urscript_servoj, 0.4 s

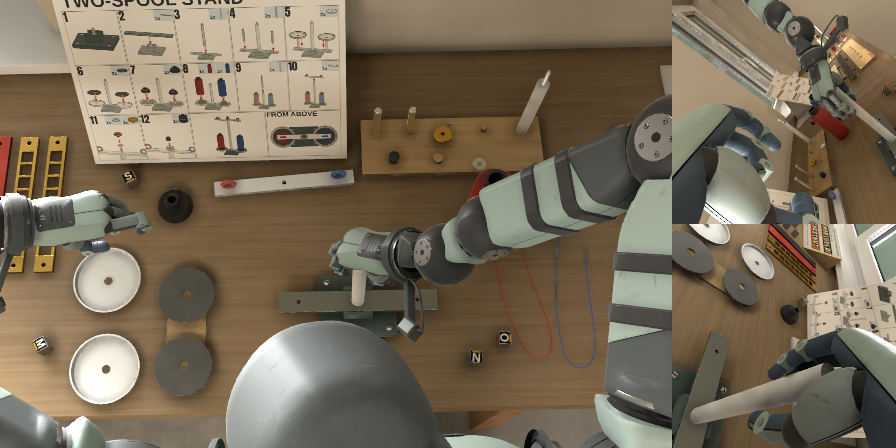R joints 114 13 34 124 4 24 -64, 373 -1 937, 0 -1 -100, 45 89 -1, 28, tips 13 19 104, 20 59 105, 5 59 105, -8 33 55. L joints 147 43 -30 111 -54 -45 -93, 383 278 1074, 9 -41 -91, -19 89 -42, 28, tips 13 -11 90, 13 -67 91, 5 -36 62, -8 -34 55. Torso joints 827. Base. Camera 77 30 1935, 35 0 -94, -3 -100 -1
servoj([1.9865, 0.2236, 0.6013, 2.1690, 0.0702, 0.4109, -1.1142]) # right
rq_move(167) # right
set_thumb([0.013, 0.019, 0.104]) # right
set_index([0.020, 0.059, 0.105]) # right
set_middle([0.005, 0.059, 0.105]) # right
set_ring([-0.008, 0.033, 0.055]) # right
servoj([2.5613, 0.7556, -0.5288, 1.9314, -0.9479, -0.7769, -1.6195]) # left
rq_move(168) # left
set_thumb([0.013, -0.011, 0.090]) # left
set_index([0.013, -0.067, 0.091]) # left
set_middle([0.005, -0.036, 0.062]) # left
set_ring([-0.008, -0.034, 0.055]) # left
set_torso([0.827])
set_base([0.000, 0.000, 0.0000])

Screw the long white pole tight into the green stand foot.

servoj([1.9916, 0.1452, 0.5122, 1.8743, -0.1072, -0.3329, -1.7597]) # right
set_middle([0.005, 0.060, 0.105]) # right
set_ring([-0.008, 0.034, 0.055]) # right
servoj([2.5613, 0.7571, -0.5293, 1.9298, -0.9485, -0.7785, -1.6191]) # left
set_index([0.013, -0.068, 0.091]) # left
set_middle([0.005, -0.037, 0.062]) # left
set_ring([-0.008, -0.034, 0.054]) # left
set_base([0.000, 0.000, 0.0001])
